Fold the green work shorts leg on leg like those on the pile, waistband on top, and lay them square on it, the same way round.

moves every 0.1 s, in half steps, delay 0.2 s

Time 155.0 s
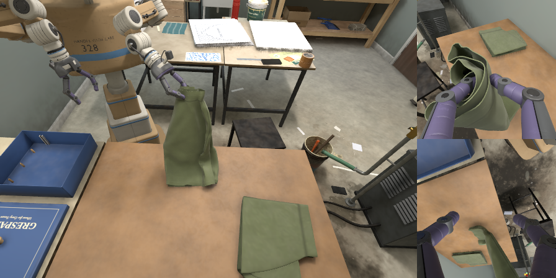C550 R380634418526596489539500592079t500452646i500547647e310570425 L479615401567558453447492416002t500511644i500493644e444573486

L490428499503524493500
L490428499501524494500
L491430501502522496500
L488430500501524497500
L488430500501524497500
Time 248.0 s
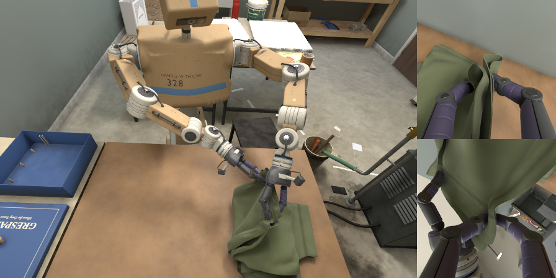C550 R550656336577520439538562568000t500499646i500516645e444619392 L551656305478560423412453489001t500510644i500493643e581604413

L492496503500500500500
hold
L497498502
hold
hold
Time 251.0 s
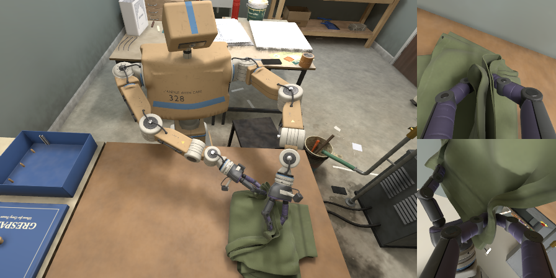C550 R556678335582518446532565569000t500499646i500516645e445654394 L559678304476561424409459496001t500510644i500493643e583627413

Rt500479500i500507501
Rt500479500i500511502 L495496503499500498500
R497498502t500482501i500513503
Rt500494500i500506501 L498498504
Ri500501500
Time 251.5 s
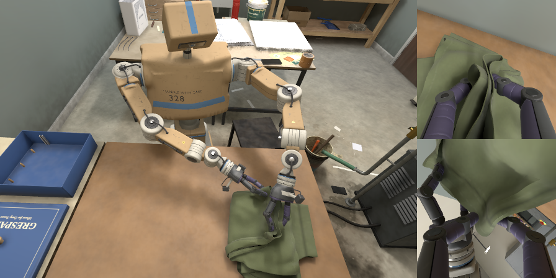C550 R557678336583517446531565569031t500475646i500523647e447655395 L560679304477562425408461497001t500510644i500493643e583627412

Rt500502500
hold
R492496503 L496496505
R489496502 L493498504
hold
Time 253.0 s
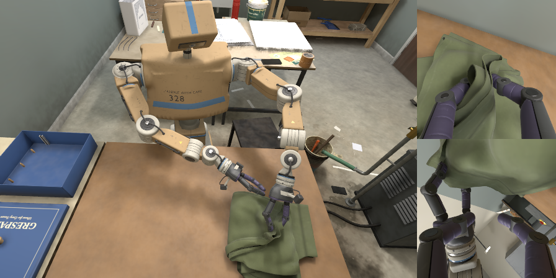C550 R554677337583517446531565569033t500475646i500524647e443655393 L559679304477562425408461497001t500510644i500493643e583627412

R476484522t500498500i500502500 L500496504
R476484522i500502500 L502496503
R476486522t500497500i500503500 L502496503
R474488523 L504498502
R474490523t500496500i500504500 L507498503500498500500
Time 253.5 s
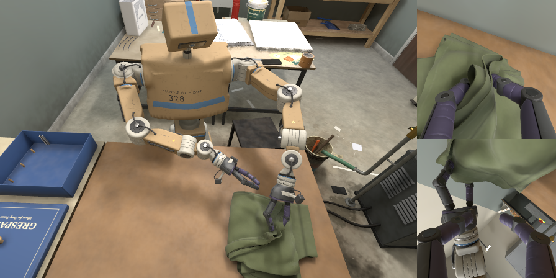C550 R548673343583517446531565569039t500472646i500527647e433654388 L560679303476562425408461497001t500510644i500493643e583627412

R476490525504502500500 L508498502
R476490525508504497500t500496500i500505500 L508496502500498500500
R474490526511508498500 L510496501498498501500
R475490528512508497500t500495500i500505500 L511498502497496499500
R475490528517510497500 L514498503
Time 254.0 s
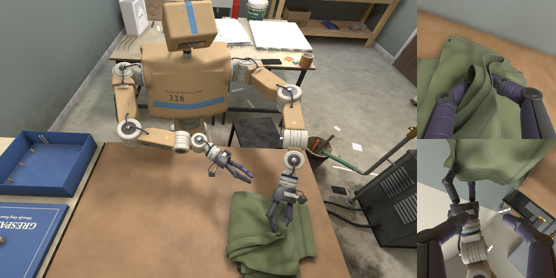C550 R542672348582519445533562571048t500467646i500532647e427654387 L562679303477562425408461496001t500510644i500493643e583627412

R475492528518512495500t500495500i500505500 L514498500500496500500
R475492528523514495500t500496500i500505500 L516498499500494500500
R475490528524516497500t500495500i500506500 L517498501498494501500
R477490527526516496500t500495500i500506500 L520498502497494499500
R478492528527516495500t500495500i500505500 L522498500497494499500
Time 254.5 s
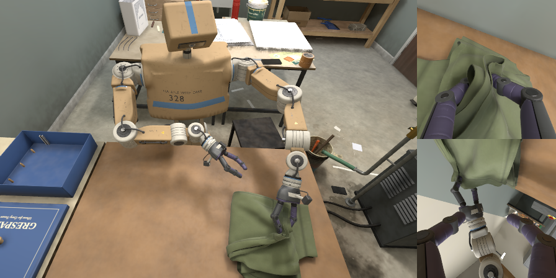C550 R535670354576526441543548576061t500461646i500539647e423657387 L566680302480561423408461492001t500510644i500493643e583628413

R478492528527518495500t500494500i500506500 L523500499497494499500
R478492528527518495500t500495500i500505500 L523500499498494501500
R479494527529518493500t500494500i500506500 L526500500500492500500
R479496523527518495500e547548544 L523498499500492500500
R485496514518512498500e534508516 L513498501
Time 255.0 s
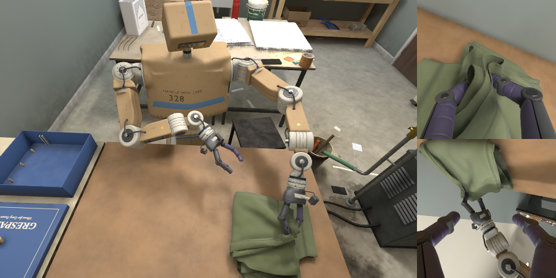C550 R529669361568537437557527578078t500452646i500547647e426666391 L573680301484559421409460488001t500510644i500493643e585629413

Re511464484 L502496503
R498496501e497440466 L498496504499500498500
Re493428462
Re492422465
Re492416469
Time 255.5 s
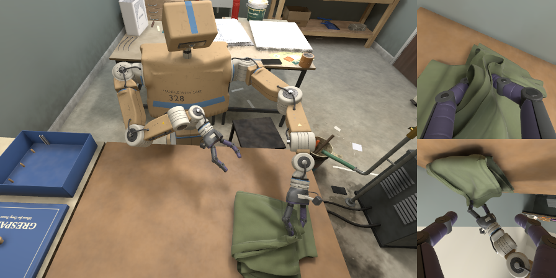C550 R527669363565543437563518576084t500449646i500550647e432665392 L576681301486559421409460486001t500510644i500493643e584630413

Re494412475
Re497406481
Re500402488
R494496506506502498500t500496500i500504500e505420497 L502496503500498500500
R488494515517510497500e515452502 L514496500498496501500
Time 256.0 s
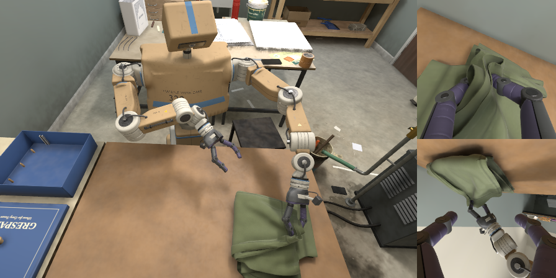C550 R527669363565543437563518576084t500449646i500550647e430639385 L576681301486559421409460486001t500510644i500493643e585630413

R486496519521514496500e521478508 L520500502498494501500
R490494514513508499500 L513496501
hold
hold
hold
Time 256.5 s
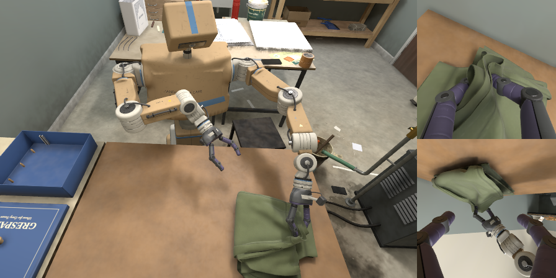C550 R525669366561548438568509573092t500445646i500554647e433631385 L579681300488559420410459484001t500510644i500493643e584631413

hold
hold
R499496503 L499494506
hold
hold
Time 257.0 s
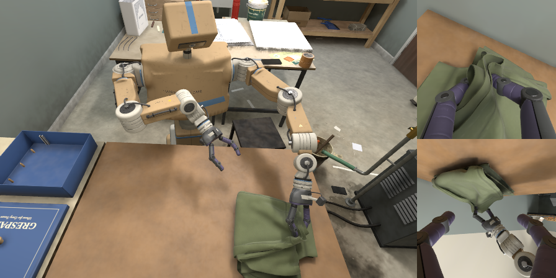C550 R525669366561548438568509573092t500445646i500554647e433631386 L579681300488559420410459484001t500510644i500493643e585631413

hold
hold
L509498504498494501500
L523500502496488505500
L529502501495486508500
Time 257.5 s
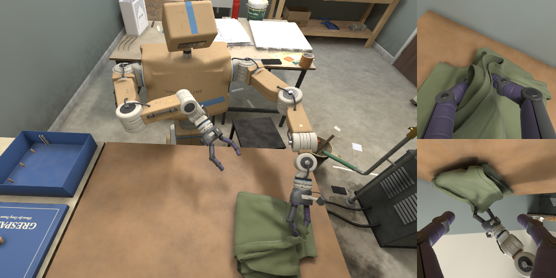C550 R526669366561548438568509573092t500445646i500554647e434631386 L580681300488559420410459484001t500510644i500493643e585631413

L526504500496486509500
L526504500496484509500
L524504501494484509500
L522506500494486509500
L520506502495484510500
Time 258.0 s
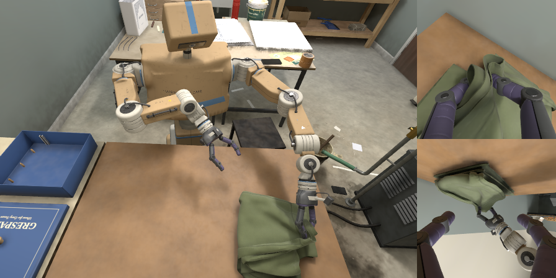C550 R526669366561548438568509573092t500445646i500554647e434631386 L588683299495555417416452474001t500510644i500493643e586633414

L518508503493484511500
L518508503493484511500
L517510501493484511500
L517512501493484511500
L515514502491484513500
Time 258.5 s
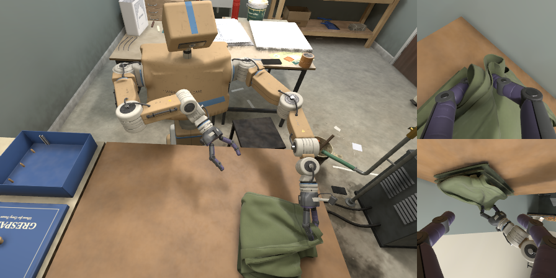C550 R526669366561548438568509573092t500445646i500554647e434631386 L594686299501550414426442466001t500510644i500493643e588638415

L514516503491484513500
L511518502492484514500
L511516502492486514500
L507508503494490509500
hold
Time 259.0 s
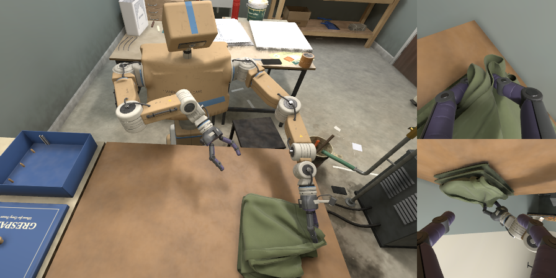C550 R526669366561548438568509573092t500445646i500554647e434631386 L598691298508545411440430460001t500510644i500493643e587645416

hold
hold
hold
hold
hold
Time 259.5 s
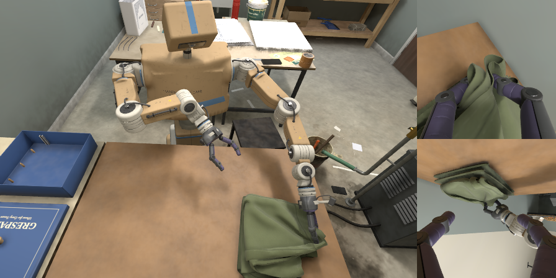C550 R526669366561548438568509573092t500445646i500554647e434631386 L599692298509543410442429460001t500510644i500493643e587646416

L495496503
hold
hold
hold
Lt500480489i500527484
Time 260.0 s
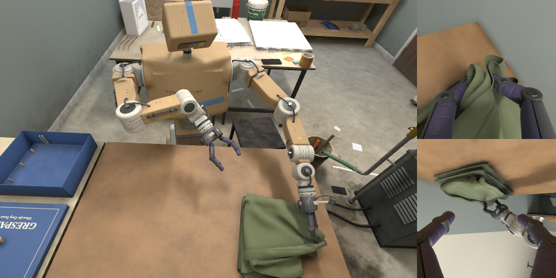C550 R526669366561548438568509573092t500445646i500554647e434631386 L599692298509543410442429460001t500510644i500493643e587646416

Lt500493496i500511495
Lt500509501i500490502
Lt500515502i500482503
Lt500516502i500480503
Lt500509501i500483502
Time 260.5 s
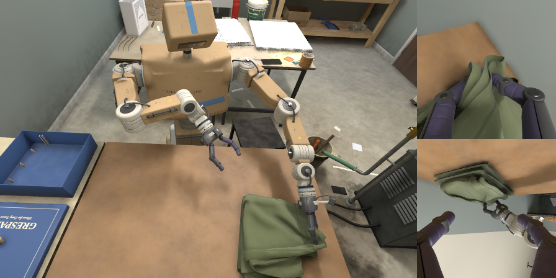C550 R526669366561548438568509573092t500445646i500554647e434631386 L599692298509543410442429460016t500518645i500486645e587646416

Lt500502500i500493501
Li500501500
L502494506
L510494508
L518492510t500501500i500501500
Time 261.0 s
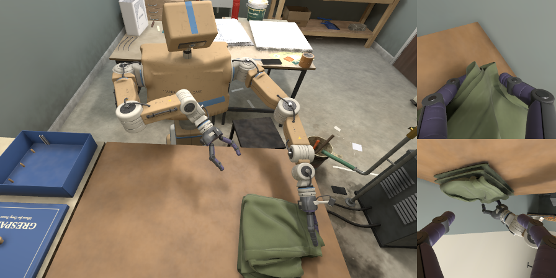C550 R526669366561548438568509573092t500445646i500554647e433631386 L599692298509543410442429460037t500526646i500472647e587646416

L522492512
L521490515t500502500i500498500
L517488515
L515486516t500503500i500497500
L516484518t500502500
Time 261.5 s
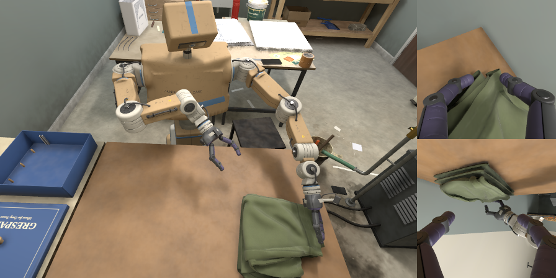C550 R526669366561548438568509573092t500445646i500554647e433631386 L604691300509543410442429460038t500528646i500473647e590645417

L515482519t500503500i500496500
L513482520500502500500
L512478523501506497500t500505500i500495500
L512470526502510492500
L511462529502516485500t500507500i500493500
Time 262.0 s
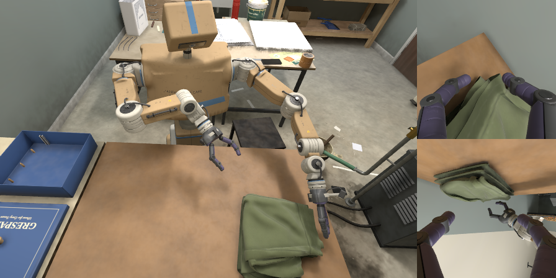C550 R526669366561548438568509573092t500445646i500554647e433631386 L609687304508543410441430461047t500532646i500468647e597642423

L510456531502520480500
L509454532500524478500t500507500i500492500
L505452535499526477500t500505500
L502454537499526477500t500507500i500493500
L499460536500526478500
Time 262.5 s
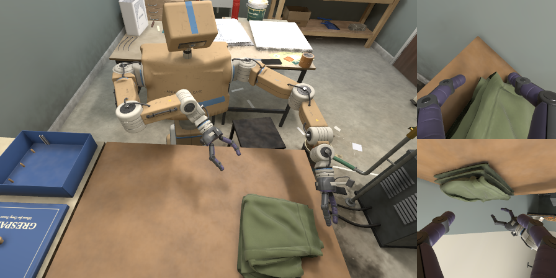C550 R526669366561548438568509573092t500445646i500554647e433631385 L612677312499544410423442473066t500542646i500459647e605635431

L496462535498526478500t500507500i500493500
L494464535497524481500
L489466535497524481500t500506500i500493500
L485468536497526481500
L481468538496526479500t500506500i500493500
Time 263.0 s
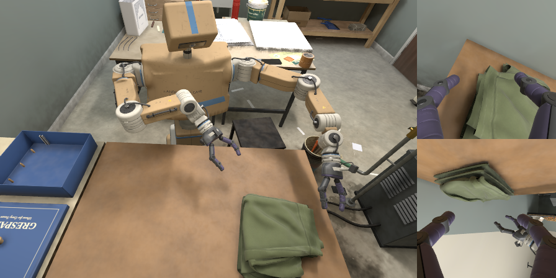C550 R526669366561548438568509573092t500445646i500554647e433631385 L611669320489543411410457490082t500550646i500451647e610630438

L480470536496526479500
L477468538496526479500t500506500i500494500
L474470538495526482500
L471472537495526482500t500506499i500494499
L470474535495528482500
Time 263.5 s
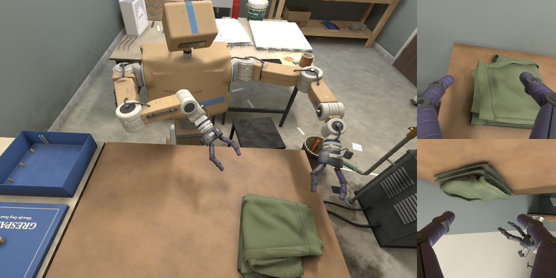C550 R526669366561548438568509573092t500445646i500554647e433631385 L606661329477543413404475513099t500558646i500443647e614626446

L469476534495526482500t500505500i500494500
L468476535495526482500i500496500e501470516
L465478534495526482500t500505500i500495500e497456514
L465478534494526483500t500503500e493450511
L471484528496520486500e493462507
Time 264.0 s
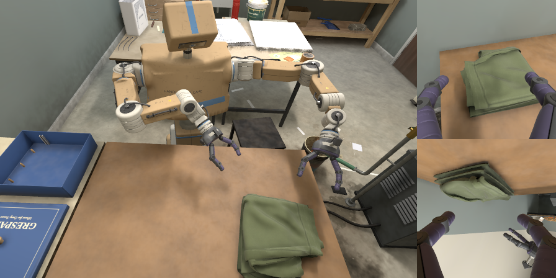C550 R526669366561548438568509573092t500445646i500554647e433631385 L599656338465545418407492536113t500565646i500435647e616622453

L486492516498510494500e494482499
L496496505e497494495
hold
L497496502
hold
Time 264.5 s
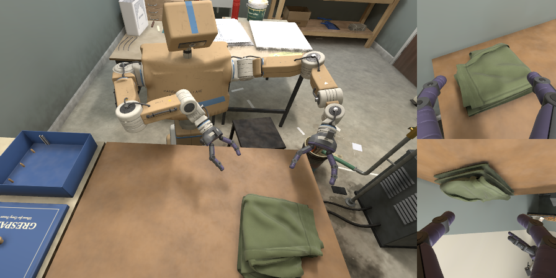C550 R526669366561548438568509573092t500445646i500554647e433631385 L594654342459545421411500546119t500568646i500432647e615614456

hold
L497498502
hold
hold
hold
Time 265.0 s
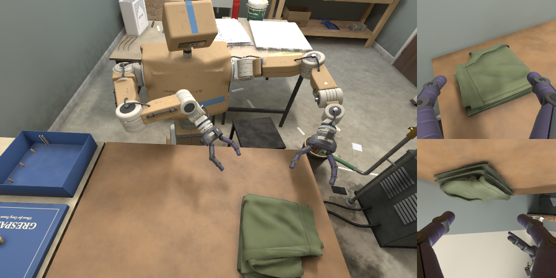C550 R526669366561548438568509573092t500445646i500554647e433631385 L594654342459546421411500546119t500568646i500432647e615614456

L505496490500492507500
L511496476499486517500e500522481
L514498470498482520500
L518500469500478522500
L516496469498478523500
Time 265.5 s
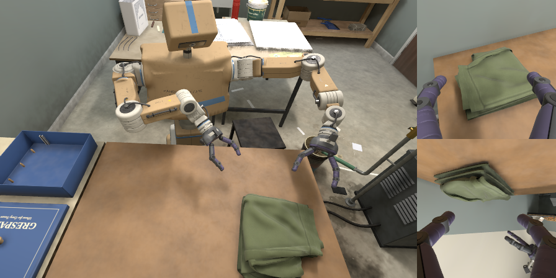C550 R525669366561548438568509573092t500445646i500554647e433631385 L596654338461542418409493540119t500568646i500432647e615616454

L516496466499478524500
L518498465497476525500
L518498465497476525500
L518496465499476524500
L517496463499474524500
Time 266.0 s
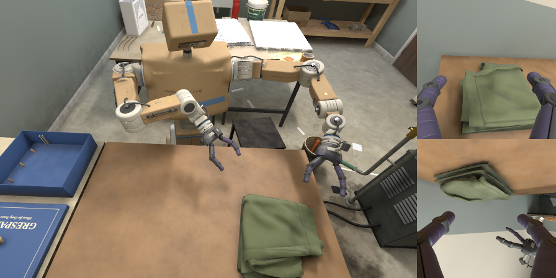C550 R526669366561548438568509573092t500445646i500554647e433631385 L602654329470534411406473522119t500568646i500432647e614620449

L519498462497474525500
L517496463497476525500
L519498462498476527500
L519496462498474527500
L517496463499474524500
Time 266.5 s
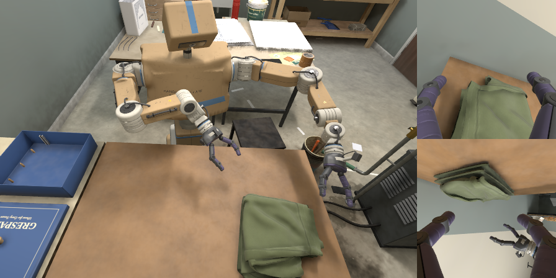C550 R526669366561548438568509573092t500445646i500554647e433631385 L608654318482527405413451502119t500568646i500432647e612624442

L515496464499476524500
L515496464499476524500
L516498466498476523500
L516496466498476523500
L515496467500478522500
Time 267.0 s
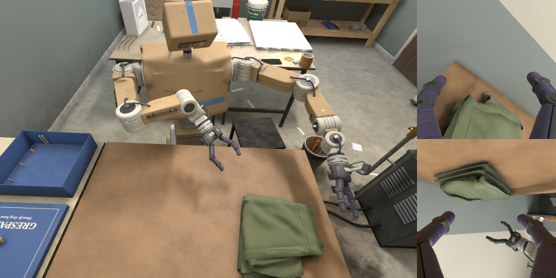C550 R526669366561548438568509573092t500445646i500554647e433631386 L614654307499524403430431484119t500568646i500432647e605628431

L514496470500480522500
L512494474499482517500
L506496487499488510500
L499496498499494503500
hold
